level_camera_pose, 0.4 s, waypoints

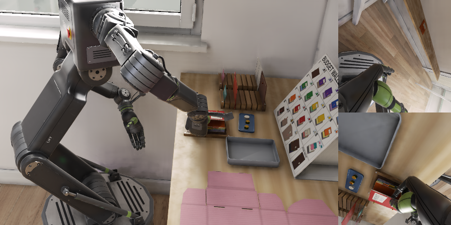R 159 774 1273, 25 20 95, -12 98 -18, 0, tips 15 40 124, 16 53 125, 7 45 63, -10 43 56, -22 41 51. L -113 1008 1490, 2 8 -100, -54 -84 -7, 96, tips 15 12 123, 21 -106 124, 4 -106 125, -13 -107 122, -28 -104 102. Base. Camera 1616, 2 51 86, 100 -3 0
R540694568525520595488598482000t500500500i500500500m500500500r500500500l500500500 L472752622502508400446416493096t500500500i500500500m500500500r500500500l500500500 B500500500

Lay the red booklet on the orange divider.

R540695568525521595488598482000t501513495i502489496
